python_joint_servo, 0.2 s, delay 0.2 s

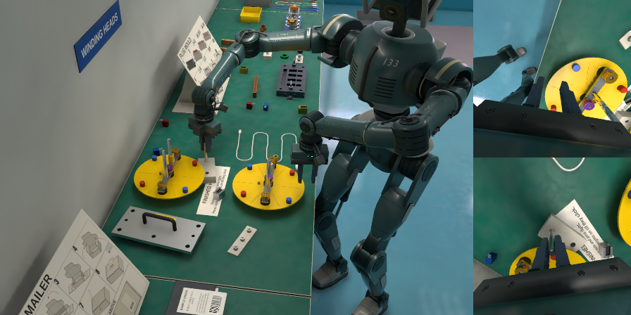R joints 82 47 -97 73 -91 76 10, 543 -329 90, 0 0 -100, -29 96 0, 11. L joints 94 20 -108 103 -90 74 -45, 404 36 123, 0 1 -100, 79 -61 0, 31. Torso joints 428. Base. Camera 1313 894 1135, -47 -64 -60, -80 60 0
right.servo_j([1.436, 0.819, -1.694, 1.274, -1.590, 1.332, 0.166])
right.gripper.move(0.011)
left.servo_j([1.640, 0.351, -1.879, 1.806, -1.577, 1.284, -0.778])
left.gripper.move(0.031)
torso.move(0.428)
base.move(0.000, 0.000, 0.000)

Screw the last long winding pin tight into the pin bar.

right.servo_j([1.439, 0.821, -1.693, 1.278, -1.590, 1.335, 0.168])
right.gripper.move(0.000)
left.servo_j([1.636, 0.238, -1.868, 1.657, -1.537, 1.286, -0.820])
